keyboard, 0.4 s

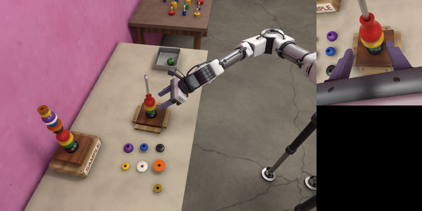R -38 735 614, -76 64 3, 4 0 100, 62. Base. Camera 1612, -5 78 62, 100 7 0

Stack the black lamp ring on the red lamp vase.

> d21 f35 s69 q6 x8
